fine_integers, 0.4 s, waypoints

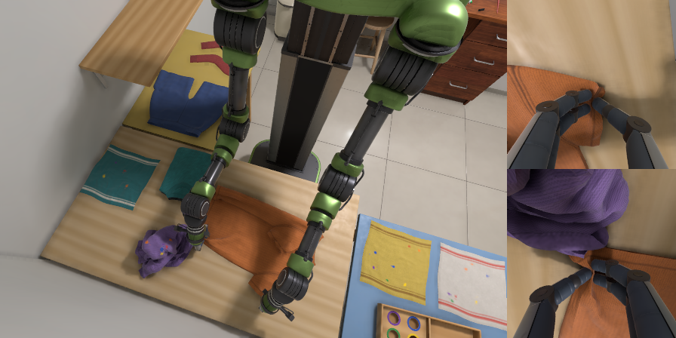R 589 -228 15, 1 0 -100, -98 -19 -1, 0, tips 0 -8 142, 12 8 144, -12 8 144. L 712 93 18, 1 0 -100, 88 -47 1, 1, tips 0 10 145, 12 -8 146, -12 -8 147. Base. Camera 685 5 1081, -39 -11 -91, -31 95 1
58900,-22775,1521,-24222,19916,-79,0,0,-849,14230,1151,815,14392,-1152,835,14395,71209,9284,1818,26863,16178,75,87,0,981,14508,1152,-824,14649,-1151,-807,14665,0,0,0

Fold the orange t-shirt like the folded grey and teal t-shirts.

58551,-22818,1129,-24241,19931,-37,28,0,-164,13974,1151,361,14306,-1152,421,14301,70832,9418,1365,26905,16198,32,8,0,887,14454,1151,-42,14688,-1151,-32,14701,-11,-1,0
